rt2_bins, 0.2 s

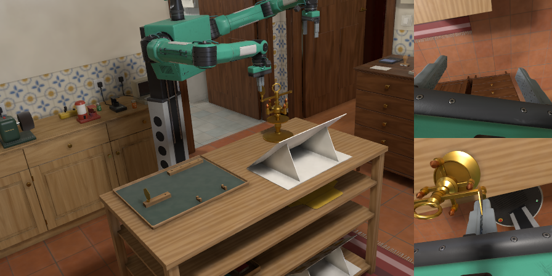R 523 6 290, 2 0 -100, -43 -90 0, 1. L 623 420 483, 0 0 -100, -77 64 0, 110. Base. Camera 1444 -1738 902, -54 74 -40, 83 55 -10

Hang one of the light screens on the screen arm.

0 128 127 123 128 128 128 255 128 128 128 128 128 128 0 128 128 128
